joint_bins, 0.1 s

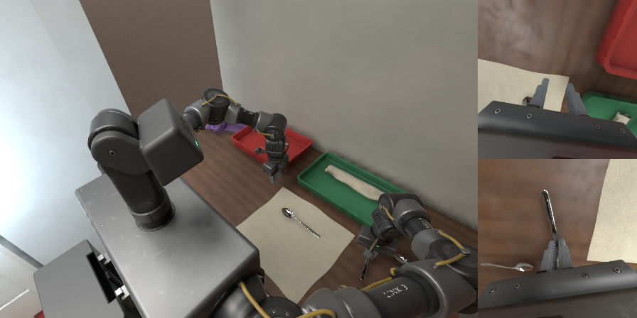R joints 78 28 -104 75 -69 -5 122, 568 -262 861, 0 0 -100, -27 96 0, 7. L joints 88 18 -112 77 -66 2 60, 587 187 909, 3 0 -100, 100 1 3, 34. Torso joints 824. Base. Camera 10 -310 1755, 44 58 -68, 73 -67 -9

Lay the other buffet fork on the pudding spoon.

130 127 129 131 126 128 127 10 128 128 128 128 128 128 128 80 128 128 128 128
